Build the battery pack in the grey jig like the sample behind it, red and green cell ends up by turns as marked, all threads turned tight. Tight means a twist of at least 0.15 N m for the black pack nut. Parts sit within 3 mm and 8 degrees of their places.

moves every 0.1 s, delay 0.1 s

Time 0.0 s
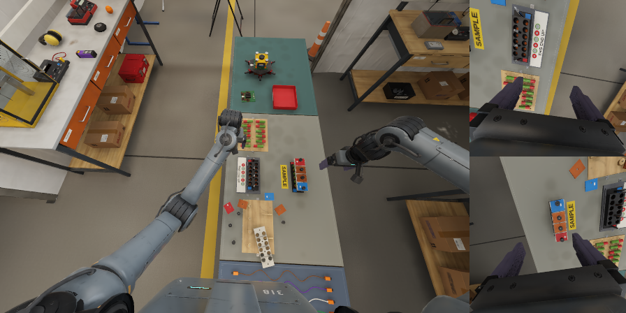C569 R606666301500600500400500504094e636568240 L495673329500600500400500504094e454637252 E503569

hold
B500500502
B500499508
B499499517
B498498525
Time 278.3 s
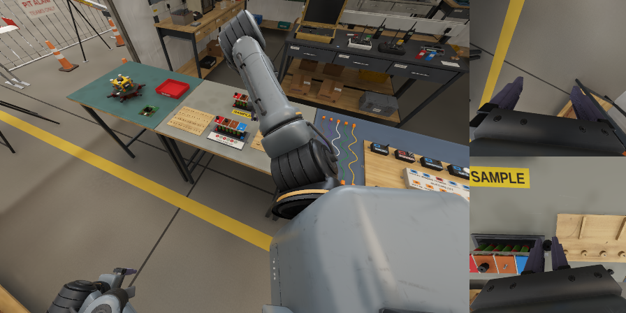C555 R526654420500600500599500487018e501539361 L407678231500600500492500400094e482641186 E415555

R465489493500483500500
R466489493500483500500
R466489493500483501500
R467490493499484501500
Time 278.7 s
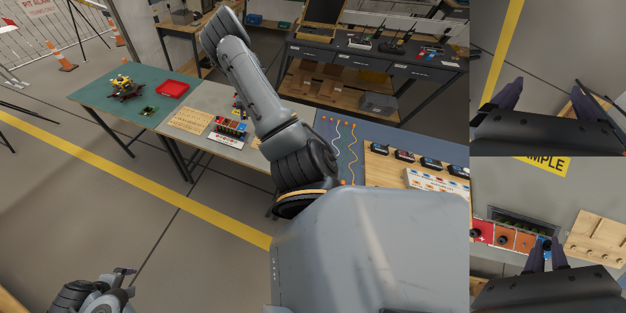C555 R510649417500600500599500514018e492536354 L407678231500600500492500400094e482641186 E415555

R474492495500488500500
R482494497500488500500
R491497498500474500500
R497499500500458500500
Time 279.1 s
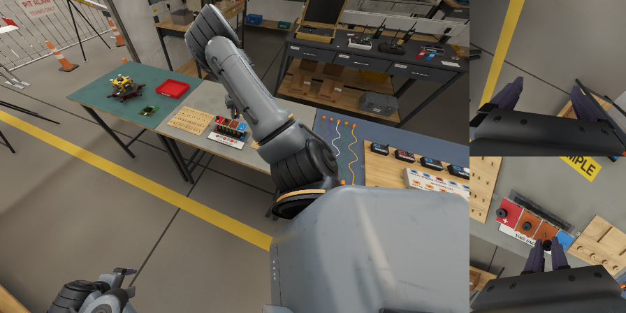C555 R500646415500600500593500537018e487537350 L407678231500600500492500400094e482641186 E415555

R500500500500451500500
R501500500500450500500
R500500500500450500500
R500500500500450500500e493513499
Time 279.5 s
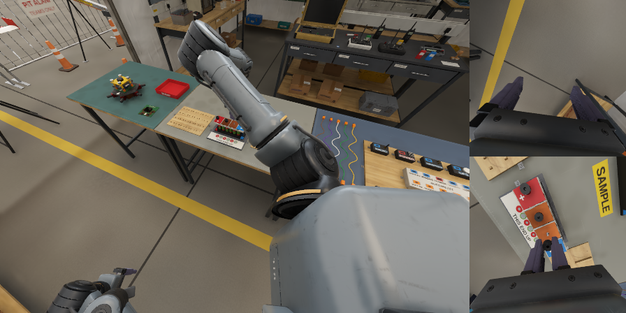C555 R500646415500600500544500590018e481544349 L407678231500600500492500400094e482641186 E415555

R500500500500451500500
R501500500500450500500
R500500500499450500500
R500500500499450500500e497508500
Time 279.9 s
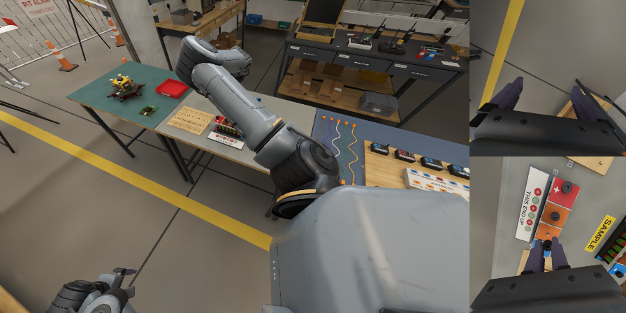C555 R499644418500600500470500595018e477549352 L406676235500600500492500400094e481640190 E415555

R500500500500450500500e499502500
R500500500500450501500e501498500
R500500500500449500500e501500501
R500500500500450500500e500500500
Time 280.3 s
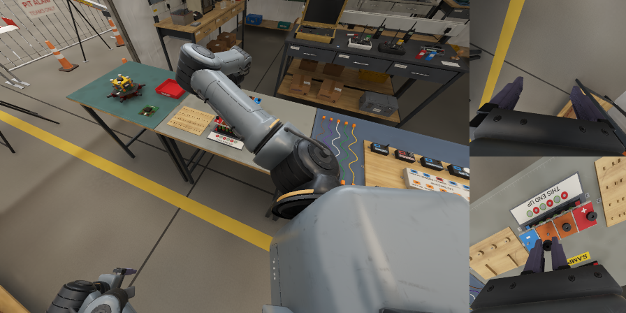C555 R500646415500600500412500548018e478551349 L407677231500600500492500400094e482641186 E415555

R500500500500450500500e499502500
R500501500500453500500e500500500
R500505500500471500500
R500508500500490500500
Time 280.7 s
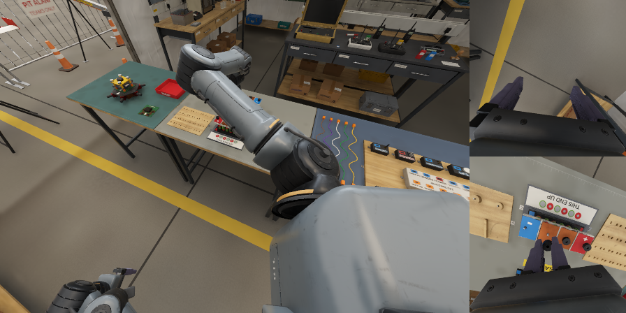C555 R500646415500600500402500479018e478551349 L407677231500600500492500400094e482641186 E415555

R500507500
R500504500
hold
hold
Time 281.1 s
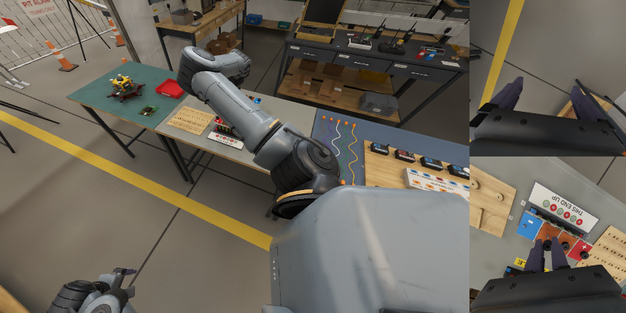C555 R500648415500600500403500476018e478553349 L407677231500600500492500400094e482641186 E415555

hold
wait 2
R500507500
R500514500
R501514500
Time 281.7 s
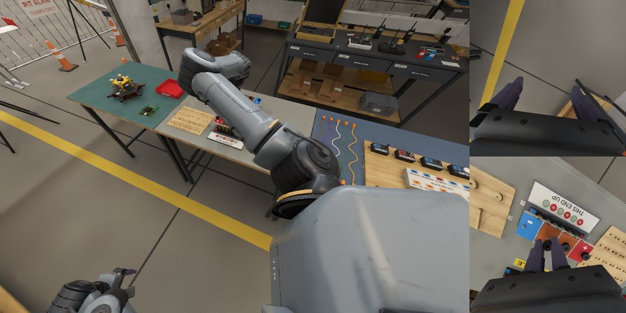C555 R500651415500600500403500476018e478554350 L407677231500600500492500400094e482641186 E415555

R500510500
R499507501
R499506500
hold
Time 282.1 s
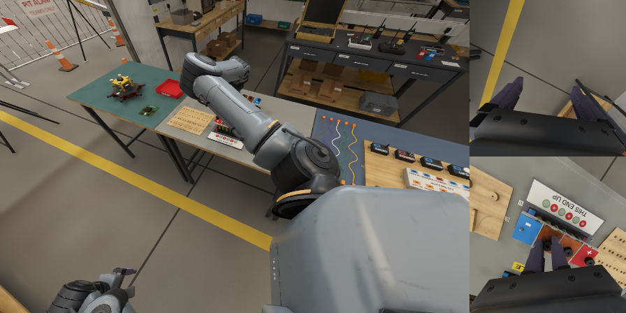C555 R500655415500600500403500476018e478556351 L407677231500600500492500400094e482641186 E415555

R501501500
hold
hold
R500502500
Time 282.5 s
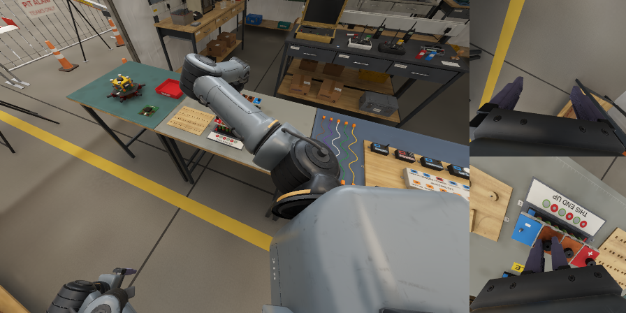C555 R500655415500600500403500476018e478557351 L407677231500600500492500400094e482641186 E415555

R500504500500503499500
R500503500501521499500e503492501
R500502500501541500500
R500502500500550500500
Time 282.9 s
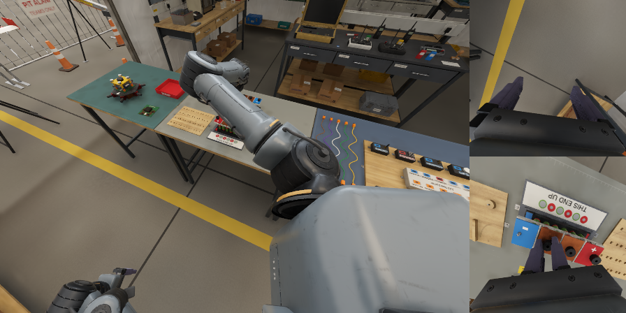C555 R500656415501600500400501507018e479554351 L407677231500600500492500400094e482641186 E415555

R500502500500552500500
R500502500501552500500e511483504
R500502500501552500500
R500502500501552501500
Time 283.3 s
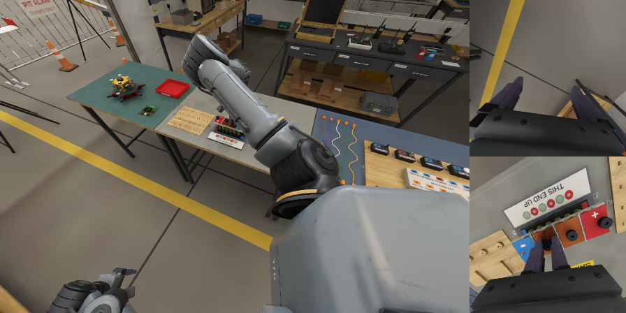C555 R500656415501600500434500575018e484546353 L407677231500600500492500400094e482641186 E415555

R500502500501552501500
R500502500500552500500e516484505
R500502500500552500500
R500502500501552501500
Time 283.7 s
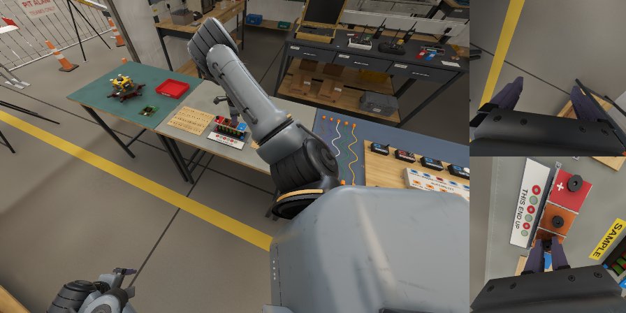C555 R500656415501600500497500600018e488541354 L407677231500600500492500400094e482641186 E415555

R500502500501552501500
R500502500501552500500
R500502500500552500500e520488506
R500501500501552501500
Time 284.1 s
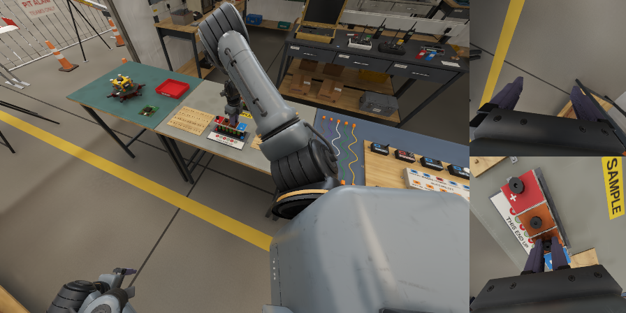C555 R500656415501600500576500565018e497534357 L407677231500600500492500400094e482641186 E415555

R500501500501552500500
R500501500500552500500
R500501500500552500500
R500501500500551500500e523495506
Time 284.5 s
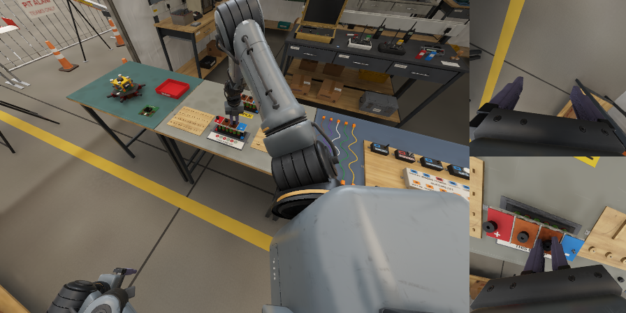C555 R500657415501600500600499492018e505531359 L407678231500600500492500400094e482641186 E415555

R500501500500551500500
R500501500501551500500
R500501500501551500500e515499505
R500501500500552501500e509500503
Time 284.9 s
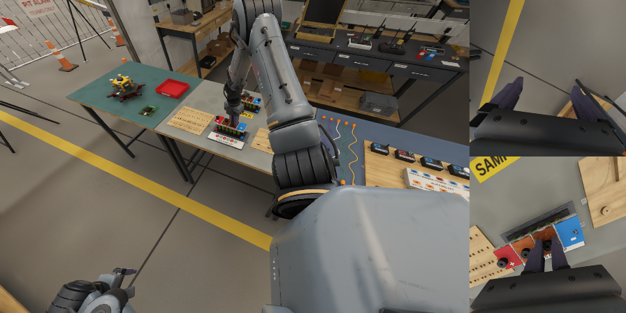C555 R499655418501600501565500424018e513528365 L405676235500600500492500400094e481640190 E415555

R500501500500552501500e505501502
R500501500500551500500e502501501
R500501500500551500500e499501500
R500501500501551500500e499500500
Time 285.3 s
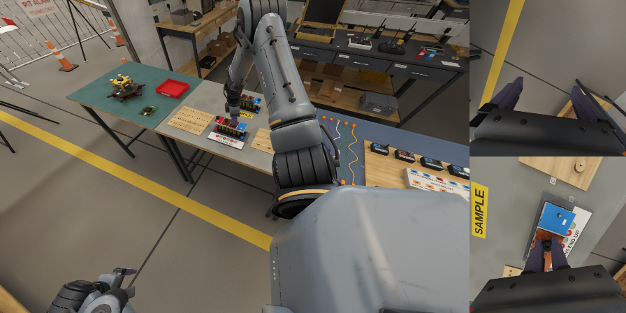C555 R500656415500600500493500400018e515530362 L407677231500600500492500400094e482641186 E415555

R500501500501548500500e503500501
R500501500500530500500
hold
hold
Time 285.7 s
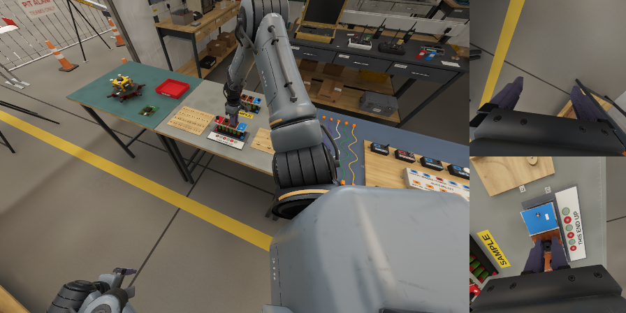C555 R500656415501600500449500414018e516530362 L407677231500600500492500400094e482641186 E415555

R500501500500500500500
hold
R500501500500499500510
R500501500500499500508
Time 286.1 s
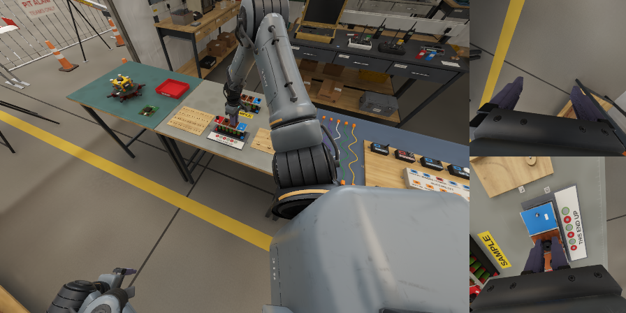C555 R500656415501600500448500414018e516530362 L407677231500600500492500400094e482641186 E415555

hold
hold
R500500500501496501500
R500500500500478500500
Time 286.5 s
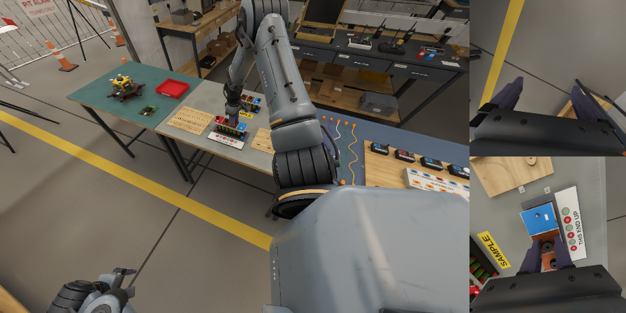C555 R500657415500600500450500413026e516530362 L407677231500600500492500400094e482641186 E415555

R500500500500459500500
R499500500500450500500
R500500500500448500500
R500500500500449500500
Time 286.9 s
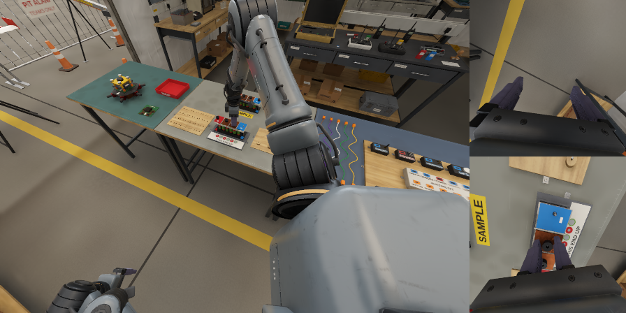C555 R500657415500600500518500402026e508531360 L407677231500600500492500400094e482641186 E415555

R500499500500449500500
R500500500500449500500
R500500501500449500500
R500500500500449500500
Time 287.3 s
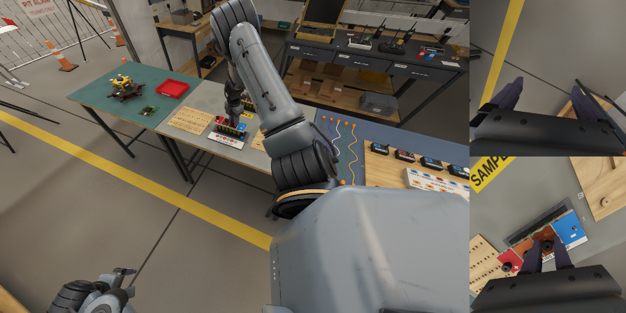C555 R500657415500600500582500443026e499534357 L407677231500600500492500400094e482641186 E415555

R500500500500449500500
R500500500500449500500
R500500500500448500500
R500500500500449500500
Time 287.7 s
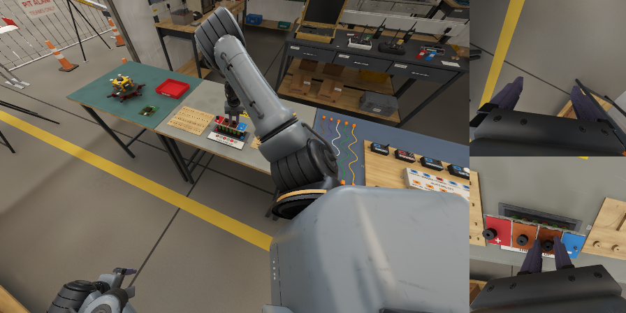C555 R500657415500600500598500518026e491539355 L407677231500600500492500400094e482641186 E415555

R500500500500449499500e487512496
R500500500500449500500
R501500500500449500500
R500500500500449500500
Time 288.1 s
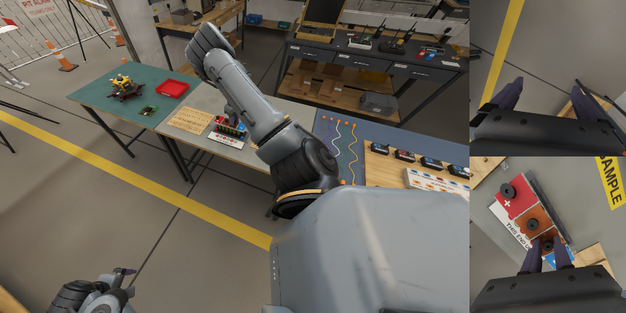C555 R499655418500600501557499582026e483544356 L406676235500600500492500400094e481640190 E415555

R500500500500449500500
R500500500499449500500
R500500500499449500500
R500500501500448500500
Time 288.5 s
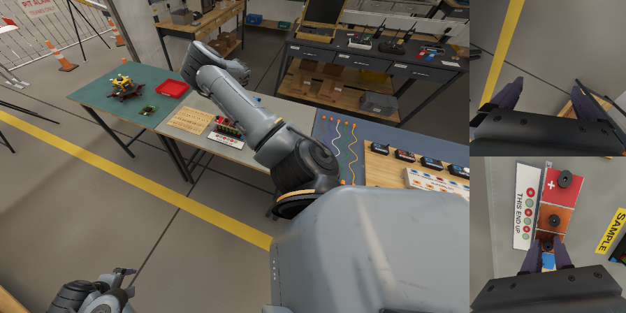C555 R499655418500600500492500600026e480550355 L406676235500600500492500400094e481640190 E415555

R500501500500448500500e492516497
R500500500500449500500
R500500500500449500500
R501500500500449500500e498506499
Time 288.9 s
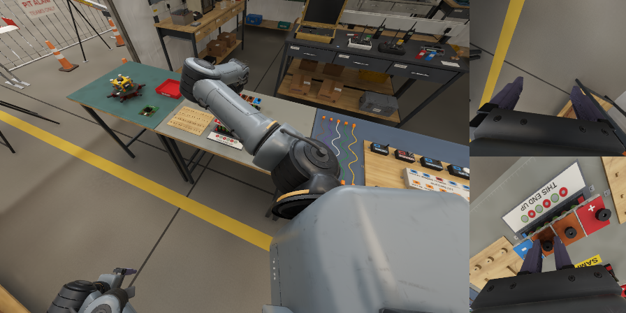C555 R500657415500600500418500557026e476561350 L407678231500600500492500400094e482641187 E415555

R500500500500449500500e500500500
R500500500500449500500e501500501
R500500500500452499500e500500500
R500500500500470499500
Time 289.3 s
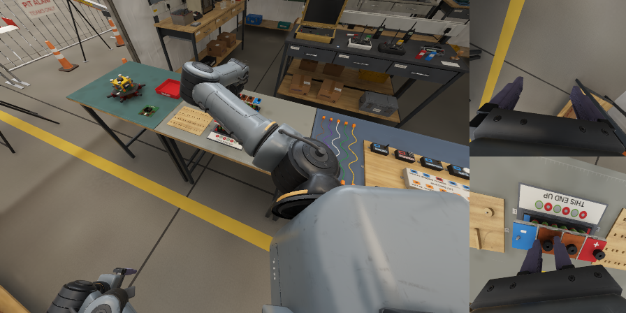C555 R500657415500600501401500484026e476561350 L407678231500600500492500400094e482641186 E415555

R500500500500490500500
hold
R500500500500500500474
hold
hold
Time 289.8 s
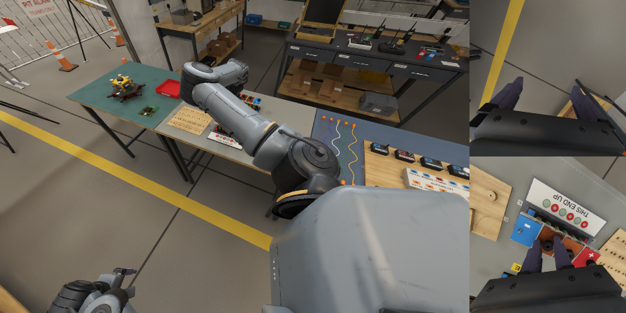C555 R500657415500600501403500475026e476561350 L407677231500600500492500400094e482641186 E415555

hold
hold
hold
R500500500500504500500
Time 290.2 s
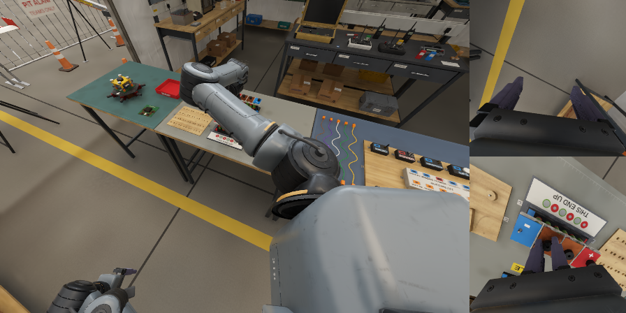C555 R500657415500600501403500475018e476561350 L407677231500600500492500400094e482641186 E415555

R500500500500522500500e504490502
R500500500500541500500
R500500500500550500500
R500500500500552501500
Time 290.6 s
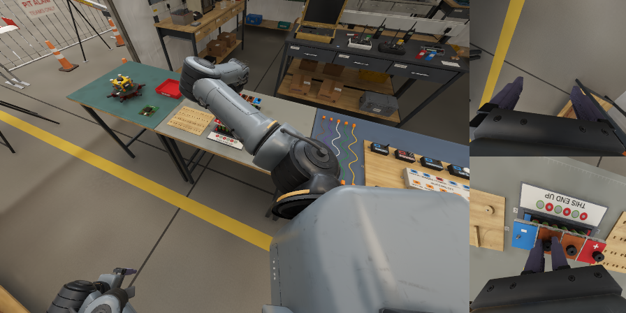C555 R500657415501600500401501517018e478556351 L407677231500600500492500400094e482641186 E415555

R500500500500551501500e510481504
R500500500500551500500
R500500500500551500500
R500500500501551501500
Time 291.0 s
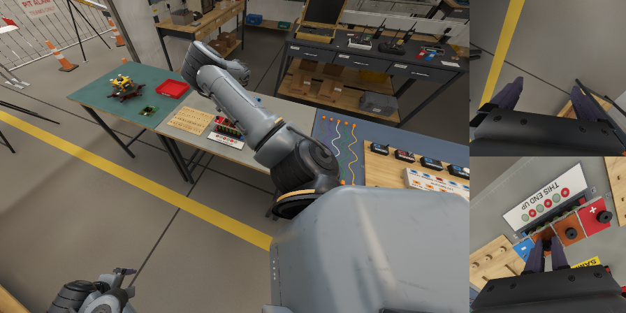C555 R500657415501600500443500582018e483549352 L407678231500600500492500400094e482641186 E415555

R500500500501552500500e513483504
R500500500500552500500
R500500500500551501500
R500500500501551501500
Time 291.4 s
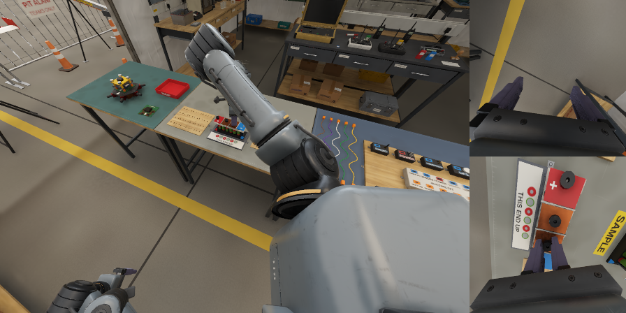C555 R500657415501600500518500598018e488541354 L407677231500600500492500400094e482641186 E415555

R500500500501551500500e516485504
R500500500500551500500
R500500500500552500500
R500500500500552500500
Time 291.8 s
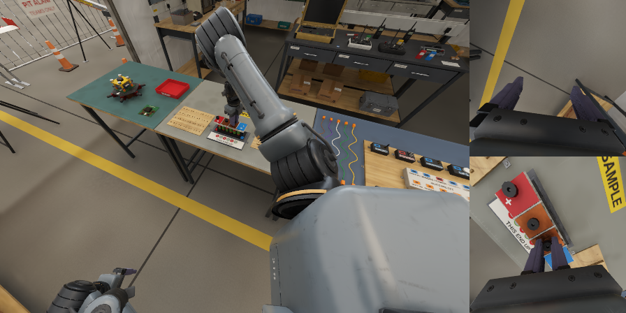C555 R500657415501600500582499557018e496536356 L407677231500600500492500400094e482641186 E415555

R500500500501551500500
R500500500501551500500
R500500500500551500500e522491506
R500500500500551501500
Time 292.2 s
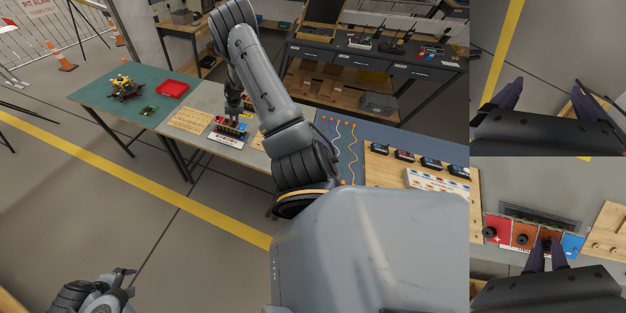C555 R500657415501600500598499482018e504532359 L407677231500600500492500400094e482641186 E415555

R500500500500551501500
R500500500500551500500
R500500500500551500500
R500500500500552500500
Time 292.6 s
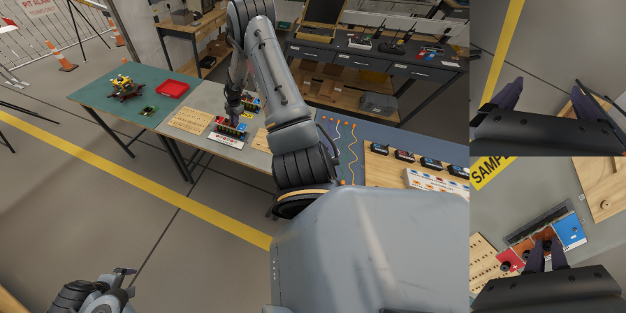C555 R500657415501600500557500418018e513530361 L407678231500600500492500400094e482641187 E415555

R500500500500551500500e510500503
R500500500500551501500e501500500
R500500500501552501500e500499499
R500500500501548500500e499499499
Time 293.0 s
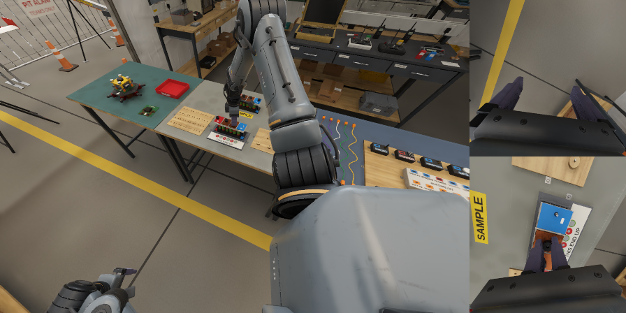C555 R500657415500600500482500402018e515530362 L407678231500600500492500400094e482641186 E415555

R500500500500529500500
R500500500500510500500
hold
hold
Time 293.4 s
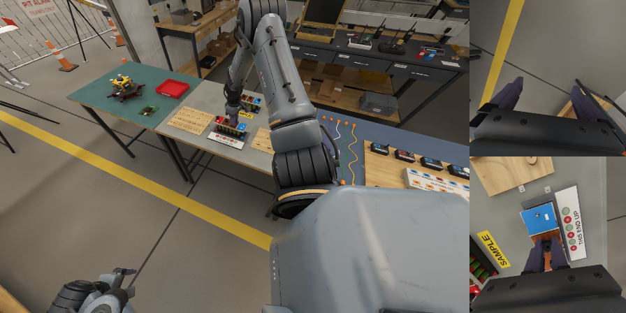C555 R500657415500600500449500414018e515530362 L407677231500600500492500400094e482641186 E415555

R500500500500500500510
R500500500500500500508
hold
hold
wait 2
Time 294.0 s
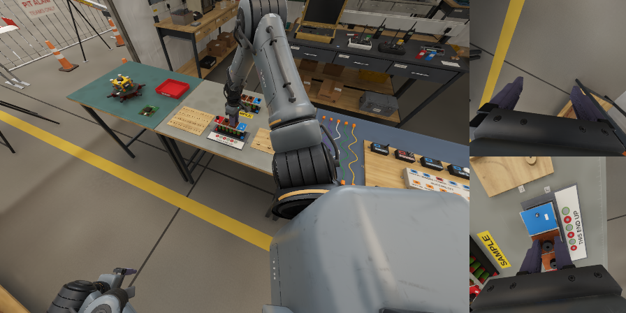C555 R500657415500600500449500414027e515530362 L407677231500600500492500400094e482641186 E415555

R500500500500496500500
R500500500500478500500
R500500500500459500500
R500500500500450500500
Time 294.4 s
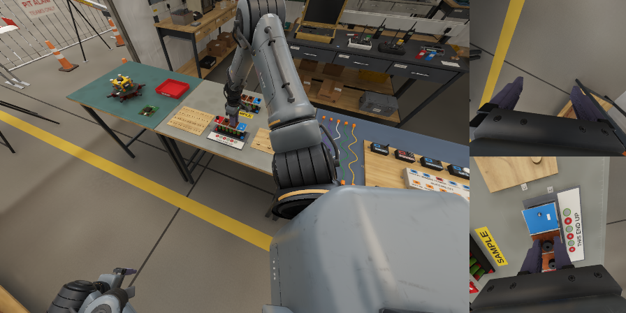C555 R500657415500600500470500405026e512530361 L407677231500600500492500400094e482641186 E415555

R500500500500449500500
R500500500500449500500
R500500500500449500500
R500500500500449500500
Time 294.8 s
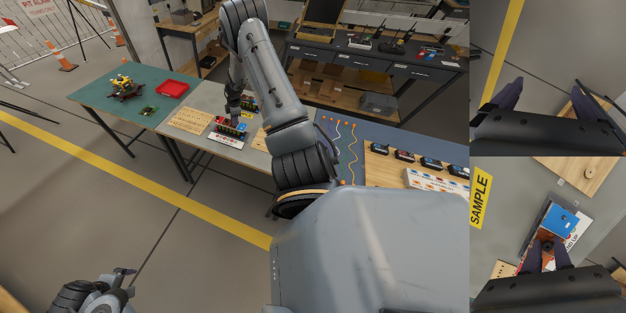C555 R500657415500600500537500407026e505532359 L407677231500600500492500400094e482641186 E415555

R500500500500449500500
R500500500500449500500
R500500500500449500500
R500500501500449500500
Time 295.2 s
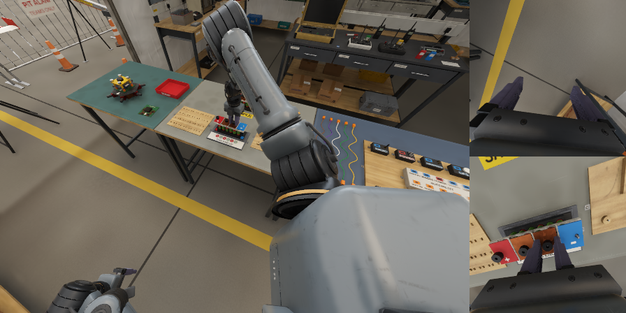C555 R500657415500600500595500469026e494537356 L407677231500600500492500400094e482641186 E415555

R500500500500449500500
R500500500500449500500
R500500500500449500500
R500500500500448500500
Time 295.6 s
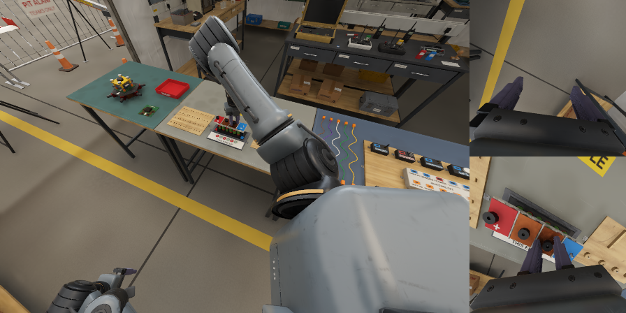C555 R500657415500600500589500545026e486543354 L407677231500600500492500400094e482641186 E415555

R500500500500448500500
R500500500500449500500e490514497
R500500500500449500500
R500500501500449500500
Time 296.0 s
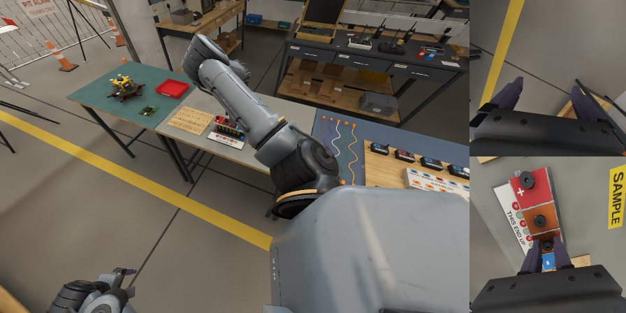C555 R500657415500600501530499595026e481550352 L407677231500600500492500400094e482641186 E415555

R500500500500449499500
R501500500500449499500
R500500500499449500500
R500500500499449500500e496514499
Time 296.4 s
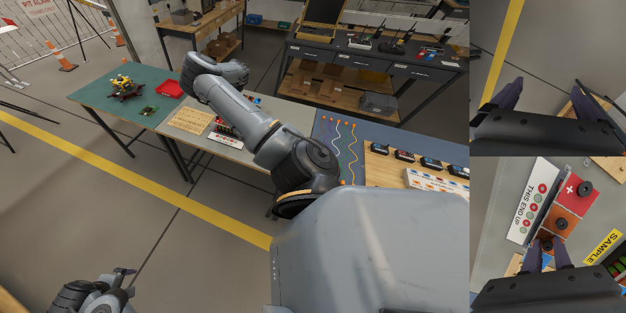C555 R500657415501600501454500589026e477559350 L407677231500600500492500400094e482641186 E415555

R500500500500449500500e498506499
R500500500500449500500e500502500
R500500500500448500500e501500501
R500500500500448500500e500500500
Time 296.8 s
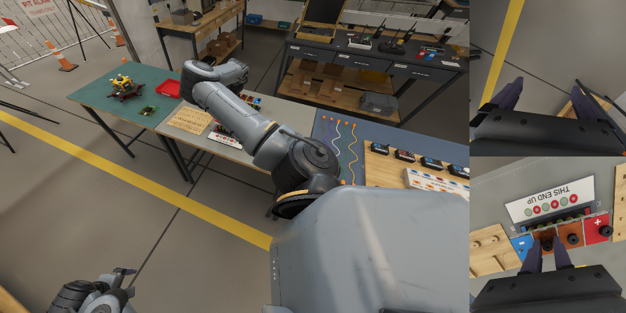C555 R499655418500600501405500531026e475559354 L406676235500600500492500400094e481640190 E415555

R500501500500452500500e501499501
R500501500500471500500
R500500500500490500500
hold
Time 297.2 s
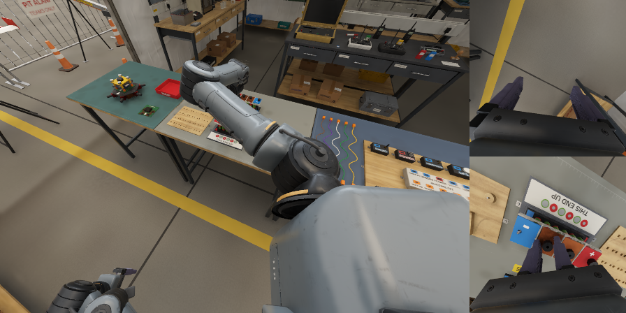C555 R500657415500600501403500476026e477560350 L407677231500600500492500400094e482641186 E415555

R500500500500500500474
hold
hold
hold
hold
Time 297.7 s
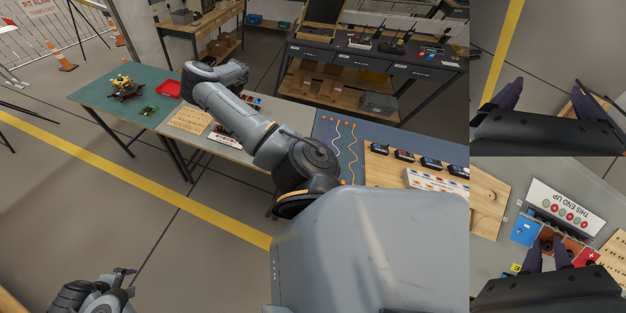C555 R500657415500600501403500475019e477561350 L407677231500600500492500400094e482641186 E415555

hold
R500500500500504500500
R500500500500522500500
R500500500500541500500
